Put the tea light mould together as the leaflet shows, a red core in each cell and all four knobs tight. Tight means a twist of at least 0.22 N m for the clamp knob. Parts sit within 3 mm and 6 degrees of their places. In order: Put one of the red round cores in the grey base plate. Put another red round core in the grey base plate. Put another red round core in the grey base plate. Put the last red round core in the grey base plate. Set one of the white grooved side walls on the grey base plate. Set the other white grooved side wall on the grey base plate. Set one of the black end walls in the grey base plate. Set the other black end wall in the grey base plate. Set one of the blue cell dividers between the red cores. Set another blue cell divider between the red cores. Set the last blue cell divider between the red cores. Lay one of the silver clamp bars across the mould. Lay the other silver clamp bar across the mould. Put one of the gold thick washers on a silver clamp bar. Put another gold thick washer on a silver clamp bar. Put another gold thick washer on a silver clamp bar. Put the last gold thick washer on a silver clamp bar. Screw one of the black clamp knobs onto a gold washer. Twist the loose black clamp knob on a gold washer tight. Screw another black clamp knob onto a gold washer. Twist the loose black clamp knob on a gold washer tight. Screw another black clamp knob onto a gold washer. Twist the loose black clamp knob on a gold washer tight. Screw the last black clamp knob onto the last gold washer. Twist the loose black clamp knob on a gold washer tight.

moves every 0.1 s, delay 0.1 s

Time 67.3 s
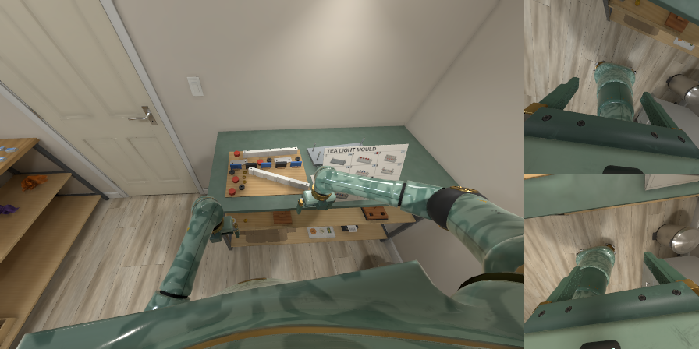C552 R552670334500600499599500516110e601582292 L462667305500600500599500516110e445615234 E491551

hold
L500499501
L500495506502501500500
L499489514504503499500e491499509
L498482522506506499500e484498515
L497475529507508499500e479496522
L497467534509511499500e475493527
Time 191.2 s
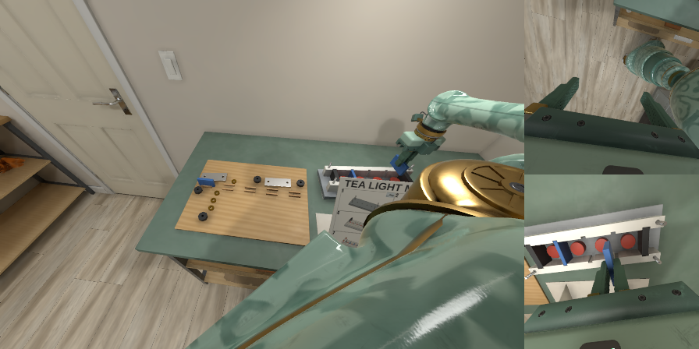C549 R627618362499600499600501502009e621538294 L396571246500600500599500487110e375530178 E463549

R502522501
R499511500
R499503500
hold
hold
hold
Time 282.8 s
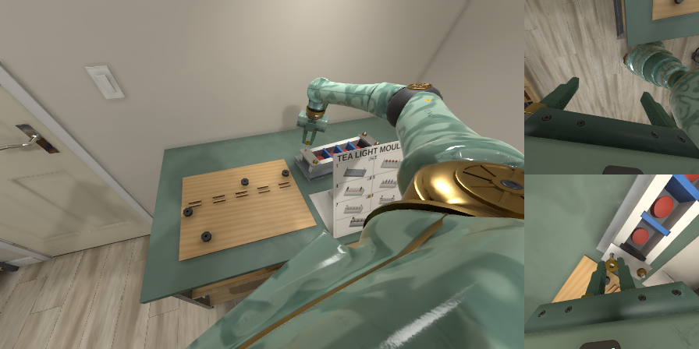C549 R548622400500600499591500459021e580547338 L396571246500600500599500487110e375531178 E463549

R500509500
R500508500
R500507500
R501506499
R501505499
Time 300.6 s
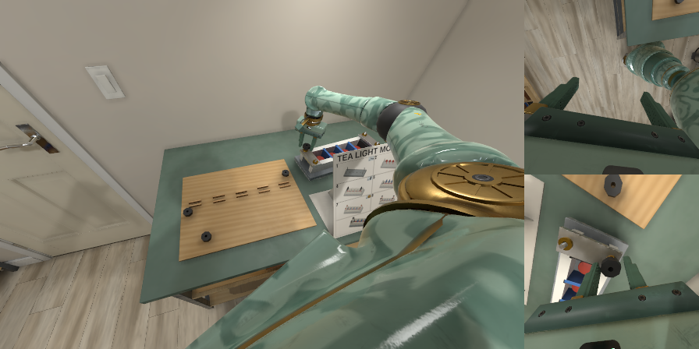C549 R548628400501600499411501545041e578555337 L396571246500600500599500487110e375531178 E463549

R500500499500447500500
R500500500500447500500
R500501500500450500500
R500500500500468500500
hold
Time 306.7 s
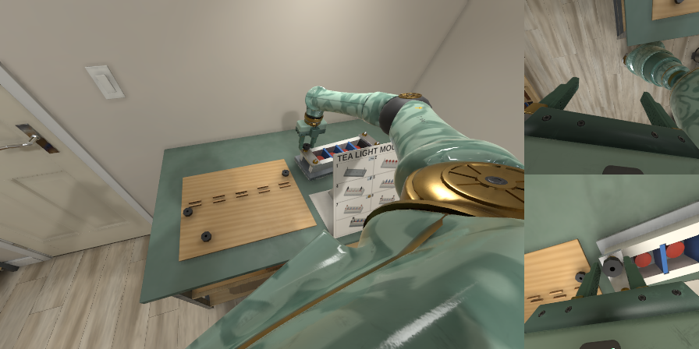C549 R548628400500600499595500531041e578552338 L396570246500600500599500487110e375531178 E463549

R500500500501447500500
R500500500501447500500
R501499500500447500500e500499499
R500499499500447500500
R500499500500447500500
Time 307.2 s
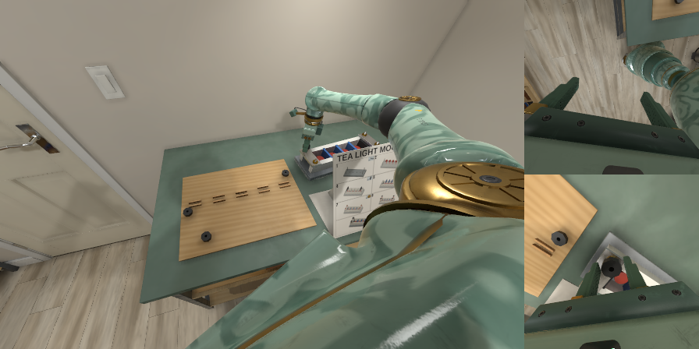C549 R548628400500600499527500596041e578554337 L396571246500600500599500487110e375531178 E463549

R500500500500447499500
R500500500501447500500
R500500500501447500500
R501500499500447500500
R500499499500447500500e500499500
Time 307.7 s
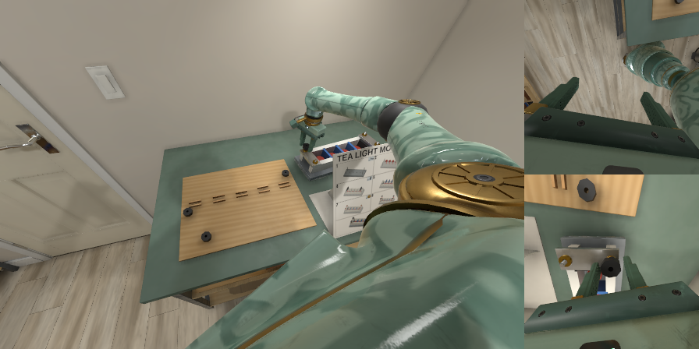C549 R548629400501600500435501576041e578555337 L396571246500600500599500487110e375531178 E463549

R500499500500447500500
R501499500501446500500
R501500500500446500500
R500500500500447500500
R500501500500447500500
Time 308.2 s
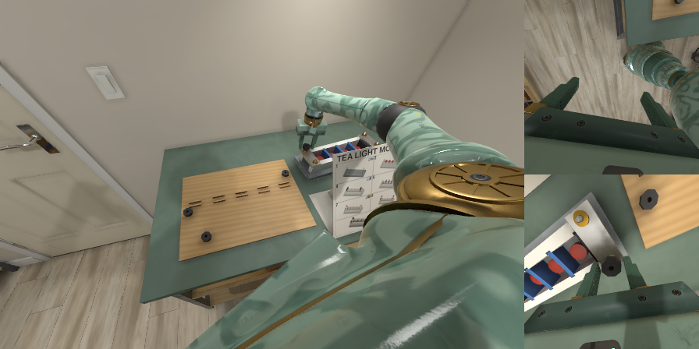C549 R548629400501600499401501488041e578556337 L396571246500600500599500487110e375531178 E463549

R500501499501458500500
R500500499501479500500
R500499499500495500500
hold
hold
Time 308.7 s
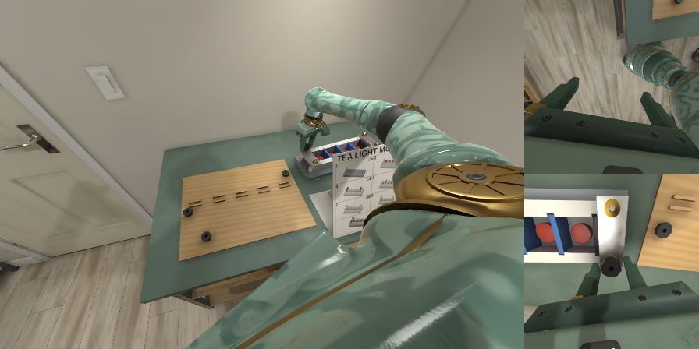C549 R548629400501600500417501444041e578557336 L396571246500600500599500487110e375531178 E463549

R500500500500500500460
R500500500500500500460
R500500500500500500463
hold
R500500500500512500500
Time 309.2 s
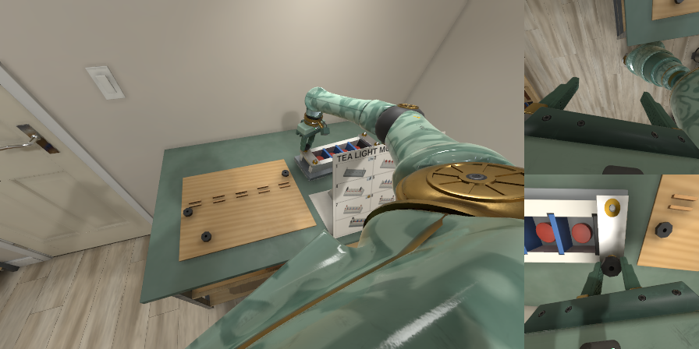C549 R548629400501600500417501444030e578557337 L396571246500600500599500487110e375531178 E463549

R500500500500533500500
R500500499500548500500e501495501
R500500499500553500500
R500500499500553500500
R499500499500553501500
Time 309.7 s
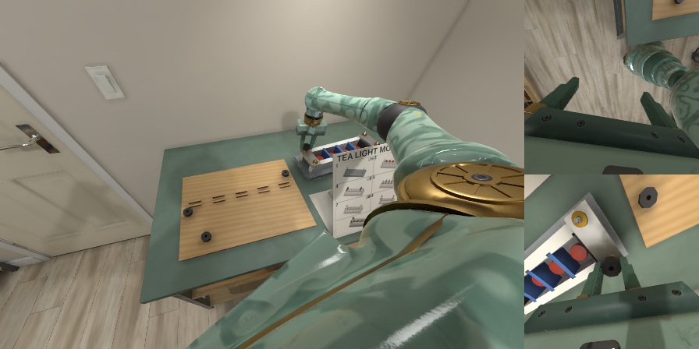C549 R548629400501600500401501511030e578556337 L396571246500600500599500487110e375531178 E463549

R499500499500553501500
R499499499500553500500
R499499500500553501500
R498499500500553501500e499495502
R498499500500554500500
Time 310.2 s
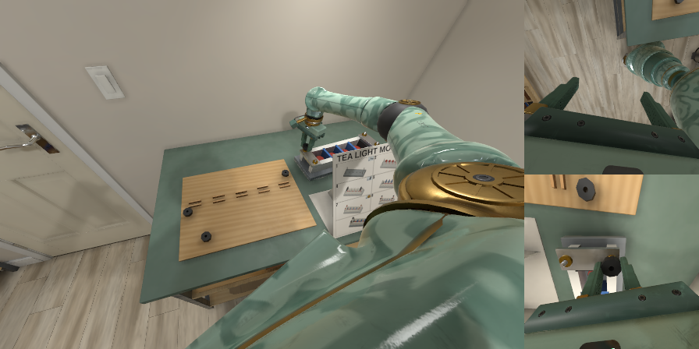C549 R548629400501600500453501588030e578555337 L396571246500600500599500487110e375531178 E463549

R498499500500554501500
R498499500500553501500
R498499500500553501500
R498499501500553501500
R498499501500553501500
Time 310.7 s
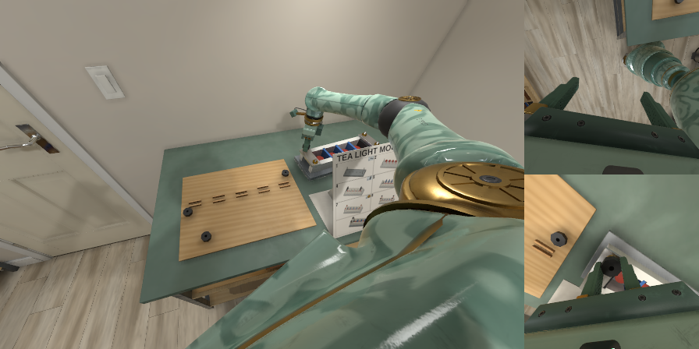C549 R548629400501600499548500588030e578553337 L396570246500600500599500487110e375531178 E463549

R498499501500554501500
R498499501500554501500e499495501
R498499501500553500500
R499499501500553500500
R499499502500553500500
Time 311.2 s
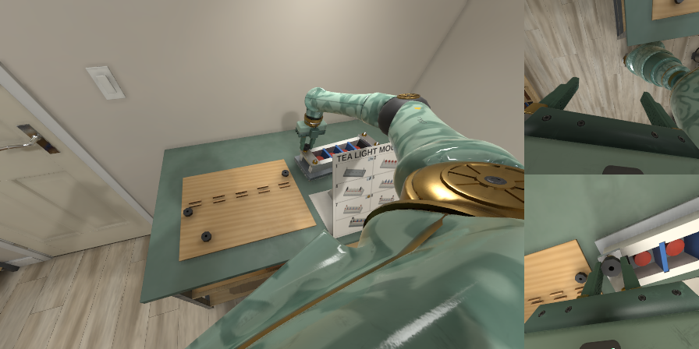C549 R548629400501600499600499509030e577552338 L396571246500600500599500487110e375531179 E463549

R499499502500554500500
R499499502501554500500
R499499501501553500500
R500499501500553500500e500494500
R500499501500553500500
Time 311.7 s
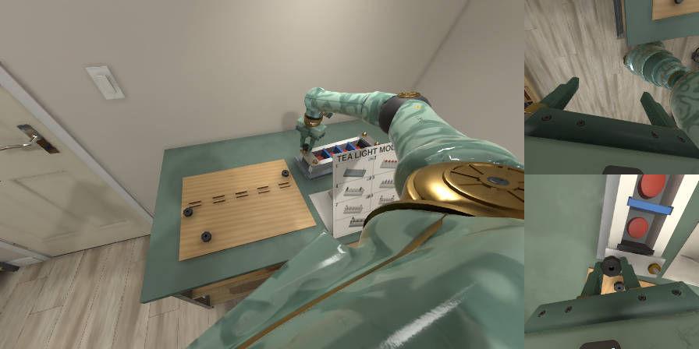C549 R548629400501600499563499422030e577552338 L396571246500600500599500487110e375531178 E463549

R500499501500554500500
R500499501500554500500
R500499501500542500500
R500499501500520500500
hold
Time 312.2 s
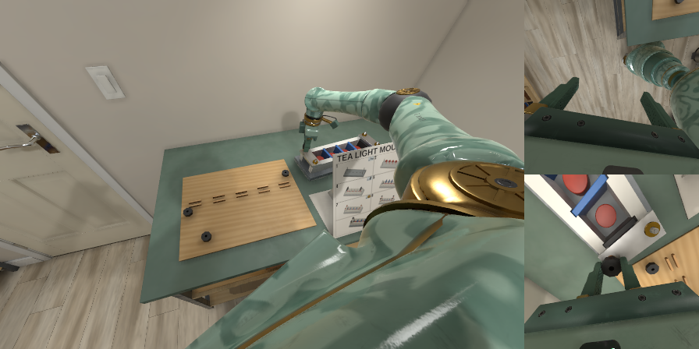C549 R548629400501600499482500402030e577550338 L396571246500600500599500487110e375531178 E463549

hold
R500499500500500500511
hold
hold
hold
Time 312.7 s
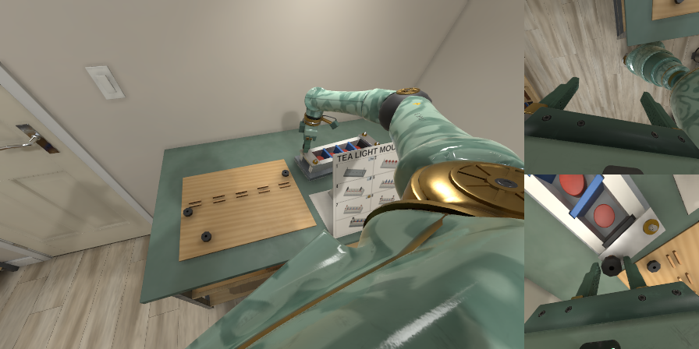C549 R548629400501600500481500402041e577550338 L396571246500600500599500487110e375531178 E463549

R500499500500496500500
R501499500500478500500
R501500499500459500500
R500500499501449500500
R500500500501447500500e500500501
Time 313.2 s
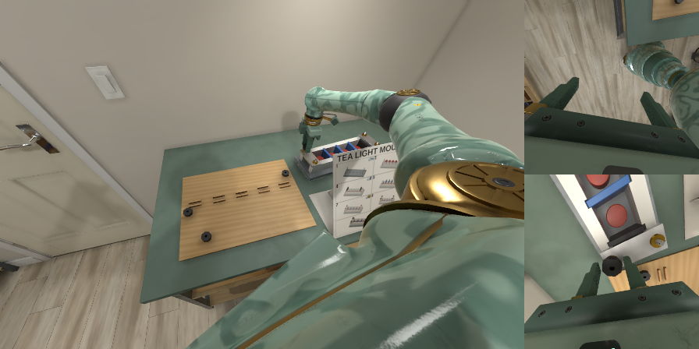C549 R548629400501600499521499402041e577550338 L396571246500600500599500487110e375531178 E463549

R500499500500446500500
R500499500500446500500
R501500499500447500500
R500500500500447500500
R500500500500447500500
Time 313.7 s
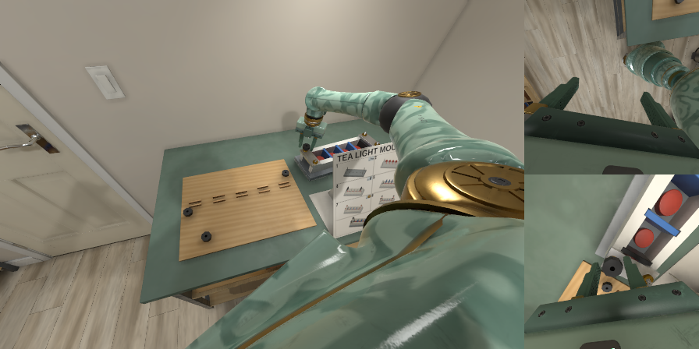C549 R548629400500600500593500463041e578551338 L396571246500600500599500487110e375531178 E463549

R500499500500447500500
R501500499501447499500
R500500499501446500500
R500500500500447500500e499499500
R500499500500447500500
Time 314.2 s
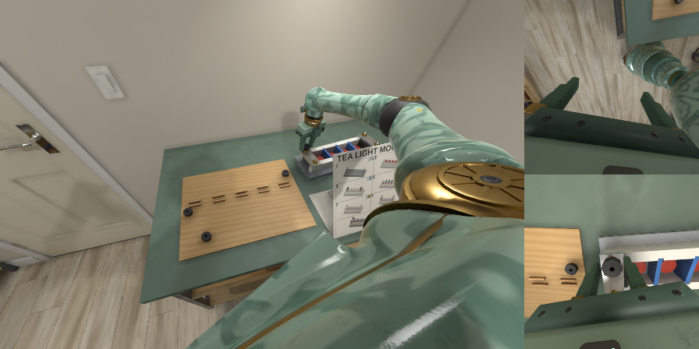C549 R548629400500600500582500557041e578553337 L396571246500600500599500487110e375531178 E463549

R500499500500447500500
R501500499500447499500
R500499500501447500500
R500500500501447500500
R501500500500447500500
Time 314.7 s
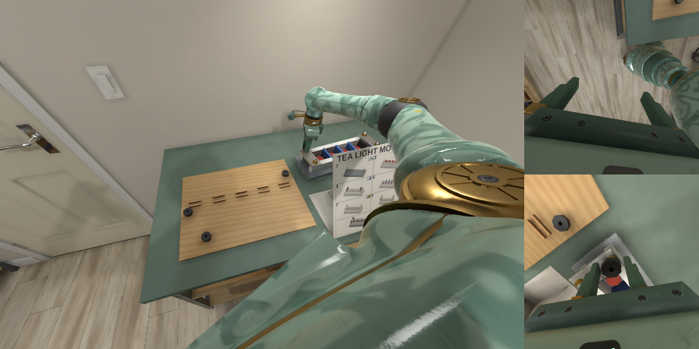C549 R548629400500600500498500600041e578554337 L396571246500600500599500487110e375531178 E463549

R500500499500446500500
R500499500500446500500e500499500
R500499500501447500500
R500499500501447500500
R501500499500447500500
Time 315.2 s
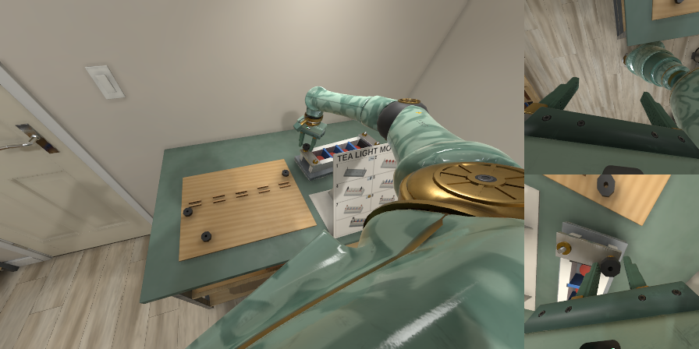C549 R548629400500600500416500554041e578555337 L396571246500600500599500487110e375531178 E463549

R501500500500447500500
R500500500501447500500
R499500500501447500500
R500500499500450500500
R501500500500469500500
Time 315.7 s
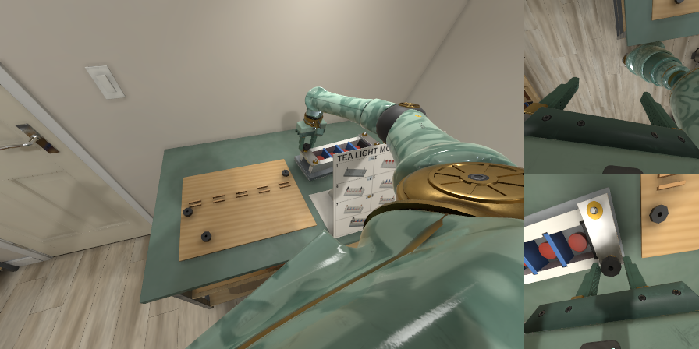C549 R548629400501600500408500460041e578557337 L396571246500600500599500487110e375531178 E463549

R501500500500488500500
hold
hold
R500500499500501500460
R500500500500501500460
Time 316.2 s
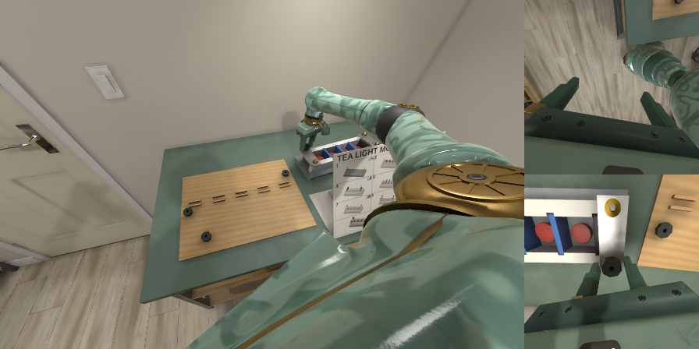C549 R548629400501600499417500444041e578557336 L396571246500600500599500487110e375531178 E463549

R500499500500500500469
hold
R500499500500504500500
R500499500500522500500e500495501
R500499500500542500500
R500499500500551500500
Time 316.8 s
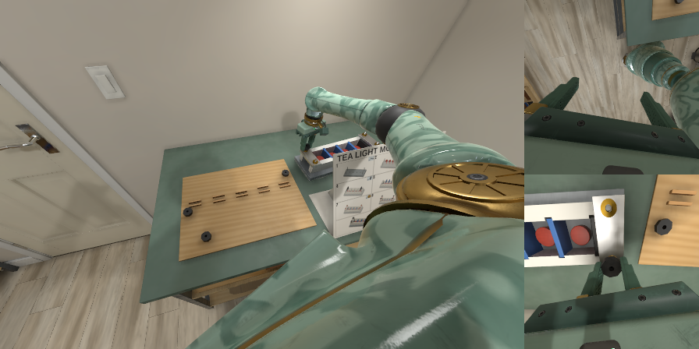C549 R548629400501600500411500455030e578557337 L396570246500600500599500487110e375531178 E463549

R500499500500553500500
R499499500500553500500
R499499500500553500500
R499499500500554500500
R499499500500554500500
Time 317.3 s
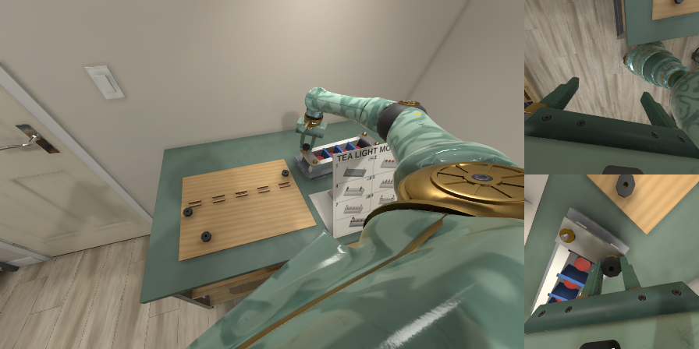C549 R548629400501600500412501547030e578556337 L396570246500600500599500487110e375531178 E463549

R499499500500553500500e499495501
R499499500500553500500
R499499500500553501500
R498499500500553501500
R498499500500553501500
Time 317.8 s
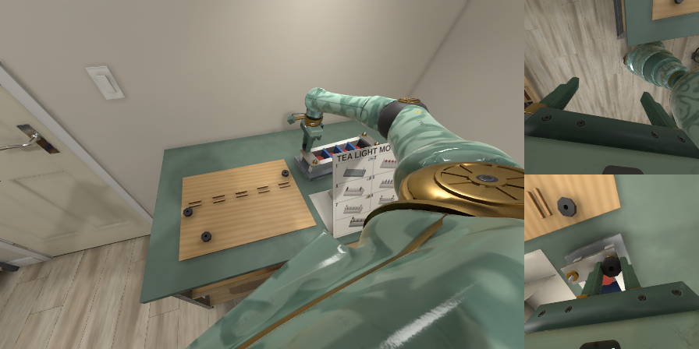C549 R548629400501600500491500600030e578554337 L396571246500600500599500487110e375531178 E463549

R498499501500554501500
R498499501500554501500
R498499501500553501500e499495502
R498499501500553501500
R499499501500553501500
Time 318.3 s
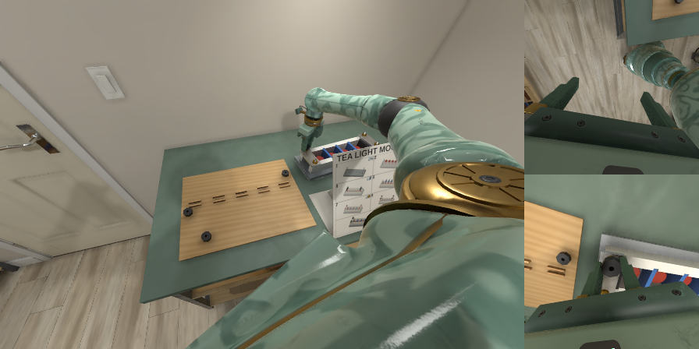C549 R548629400501600500578499563030e578553338 L396571246500600500599500487110e375531178 E463549

R499499501500554501500
R499499501500554501500
R499499501500553501500
R499499501500553501500
R499499501500553500500e498495501
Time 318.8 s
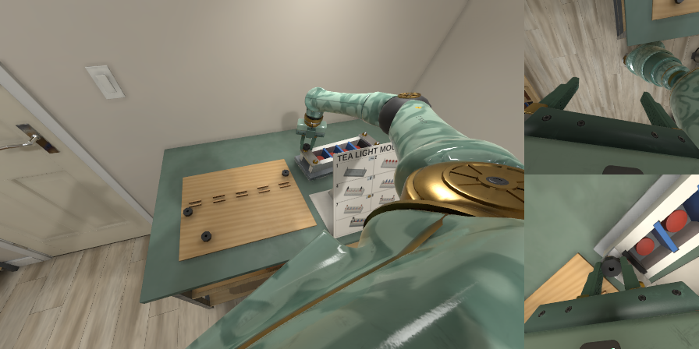C549 R548629400501600499596499470030e578552338 L396570246500600500599500487110e375531178 E463549

R499499501501553500500
R500499501501554500500
R500499501500554500500
R500499501500553500500
R500499501500549500500
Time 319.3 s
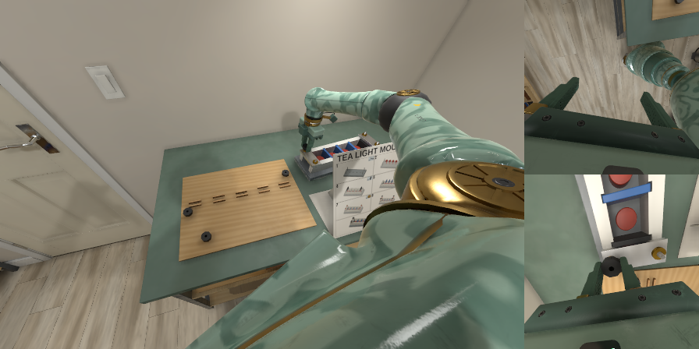C549 R548629400501600499528499404030e577550338 L396571246500600500599500487110e375531178 E463549

R500499501500532500500
hold
hold
hold
R500498500500500500511
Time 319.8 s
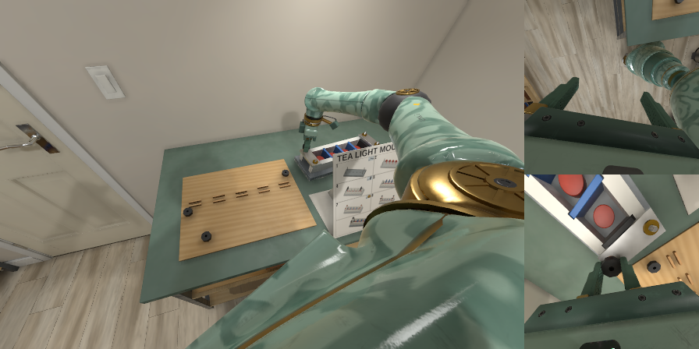C549 R548629400501600499481499402030e577550338 L396571246500600500599500487110e375531178 E463549

hold
hold
hold
R500500500500488500500
R500500500501467500500
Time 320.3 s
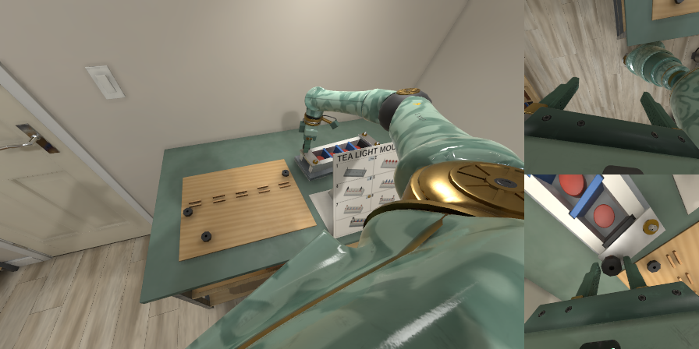C549 R548629400501600499482499402041e577550338 L396571246500600500599500487110e375531178 E463549

R500500500501452500500e501499500
R501500499500447500500
R500499499500446500500
R500500500500447500500
R501500500500447500500
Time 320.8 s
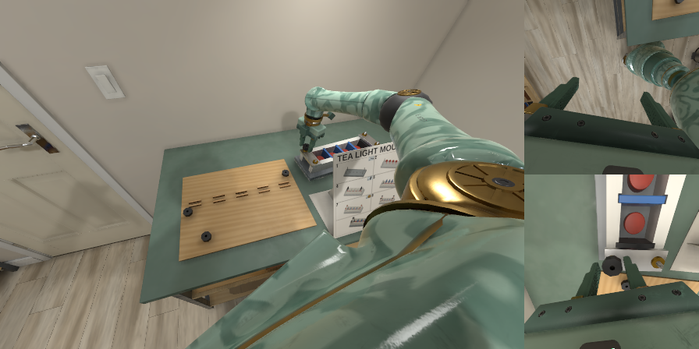C549 R548629400500600500565500424041e578550338 L396571246500600500599500487110e375531178 E463549

R500500500500447500500
R501500499500447499500
R500499499500447500500
R500499500500446500500e500500499
R500499500501446500500
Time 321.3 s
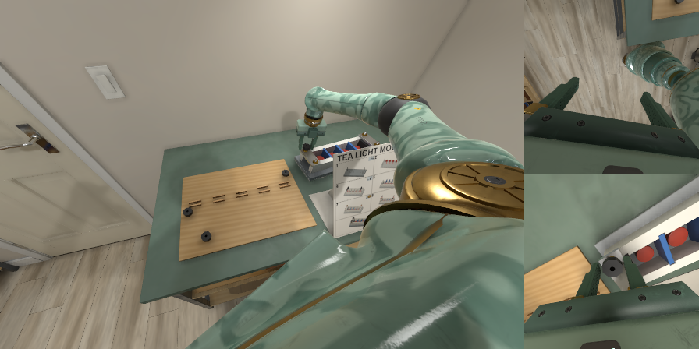C549 R548629400500600499599500511041e578552338 L396571246500600500599500487110e375531178 E463549

R500500500501447500500
R501500499500447500500
R500500500500447500500
R500499500500447500500
R500500500500447499500
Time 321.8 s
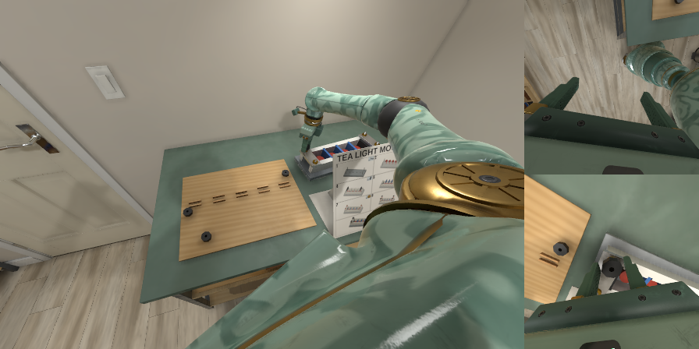C549 R548629400500600499545500589041e578554337 L396571246500600500599500487110e375531178 E463549

R500500500501447500500e500499501
R500500499501447500500
R501499499500447500500
R501499500500447500500
R500499500500446500500
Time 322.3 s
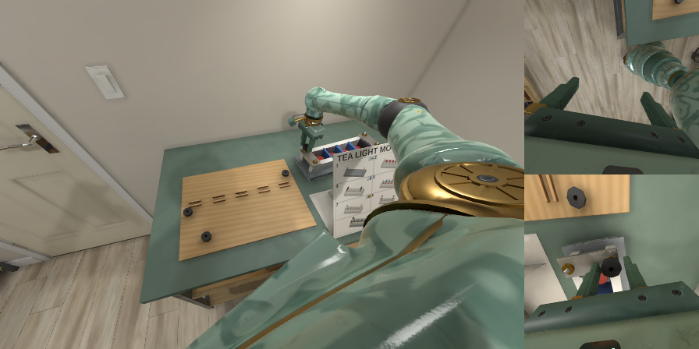C549 R548629400501600499451501587041e578554337 L396570246500600500599500487110e375531178 E463549

R500500500501446500500
R500501500501447500500
R501501499500459500500
R500500499500479500500
hold
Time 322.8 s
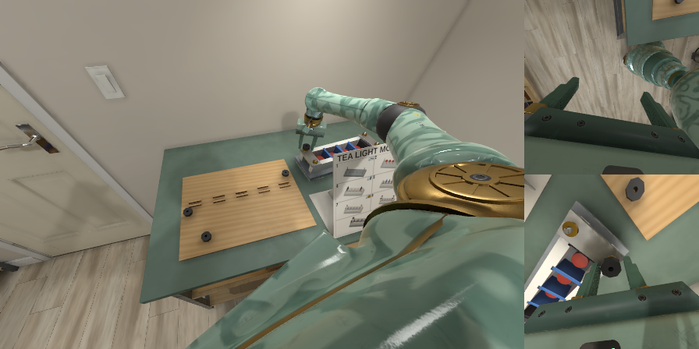C549 R548629400500600499402501520041e578556337 L396570246500600500599500487110e375531178 E463549

hold
hold
R501499500500501500460
R501499500500500500460
R499499500500500500469
hold
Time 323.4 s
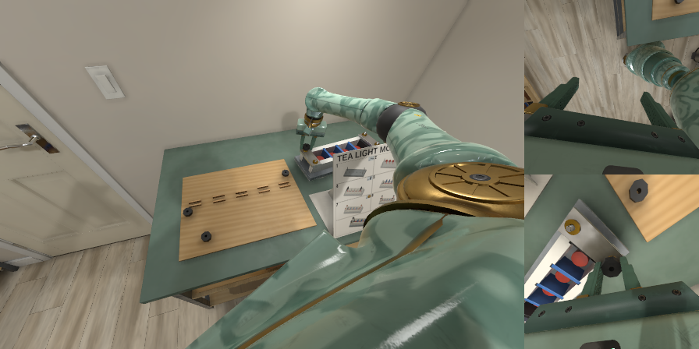C549 R548629400501600500402501519030e578556337 L396571246500600500599500487110e375531178 E463549

R499499500500512500500
R499499500500532500500e499496501
R499499500500546500500
R499499500500551500500
R499499500500552500500
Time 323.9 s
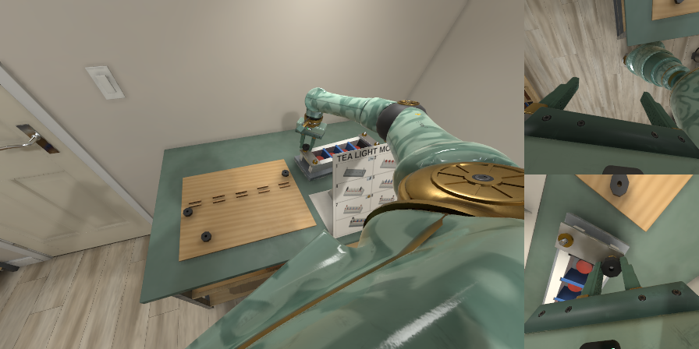C549 R548630400501600500416501555030e578556337 L396571246500600500599500487110e375531178 E463549

R499499500500551500500
R499499500500551500500
R499499500500552500500
R499499500500552500500e499495502
R499499500500552500500
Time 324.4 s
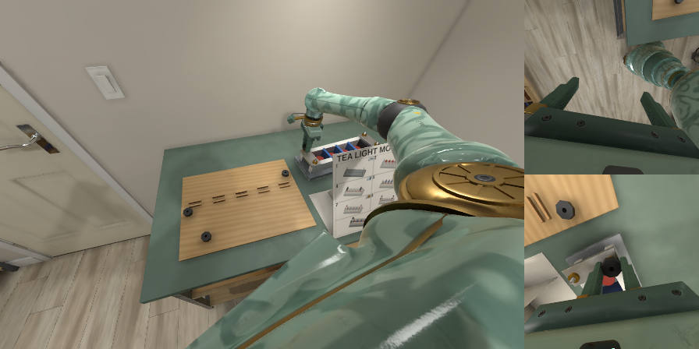C549 R548630400501600500496500600030e578555337 L396571246500600500599500487110e375531178 E463549

R499499501500552501500
R499499501500552501500
R499499501500551501500
R499499501500551501500
R499499501500552500500
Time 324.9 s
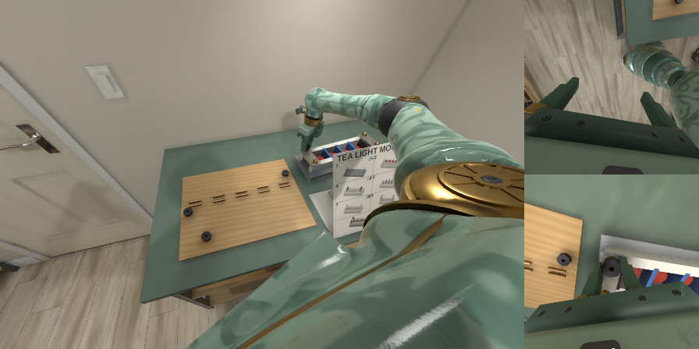C549 R548629400501600500579499562030e578553338 L396570246500600500599500487110e375531178 E463549

R499499501500552500500e499495500
R499499501500552501500
R499499501500552501500
R499499501500552500500
R499499501500552500500
